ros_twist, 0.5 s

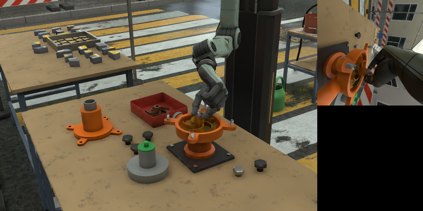R 623 230 934, 83 -3 -56, 5 100 2, 10, tips 19 35 148, 21 76 150, 8 53 78, -13 50 70. Base. Camera 1483 853 1440, -66 -62 -41, -67 74 -5

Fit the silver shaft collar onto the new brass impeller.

twist: {linear: {x: 0.000, y: 0.000, z: 0.000}, angular: {x: 0.00, y: 0.00, z: 0.00}}
gripper: {position: 0.012}
thumb: {thumb_x: -0.002, thumb_y: -0.014, thumb_z: 0.002}
index: {index_x: 0.000, index_y: 0.011, index_z: 0.002}
middle: {middle_x: 0.000, middle_y: 0.000, middle_z: 0.000}
ring: {ring_x: 0.000, ring_y: 0.000, ring_z: 0.000}
cmd_vel: {linear: {x: 0.000, y: 0.000}, angular: {z: 0.000}}
